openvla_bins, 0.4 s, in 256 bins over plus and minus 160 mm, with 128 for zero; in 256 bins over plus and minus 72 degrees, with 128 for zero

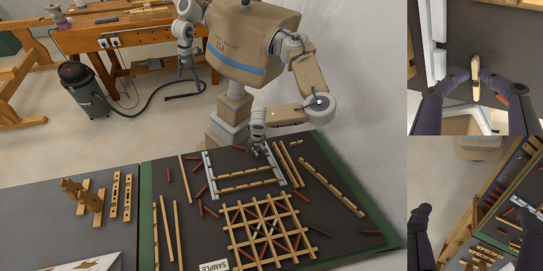R -71 -262 892, 4 61 79, 66 58 -48, 126, tips 0 -74 146, 0 74 147. L 275 85 979, 16 56 81, -91 40 -9, 13, tips 0 14 146, 0 -15 146. Base. Camera 881, -4 -61 -79

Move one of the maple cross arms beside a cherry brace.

128 128 128 128 128 128 255 128 128 128 128 128 128 128 129 129 128 128 128 0 128 123 126 128 135 125 128 128 128
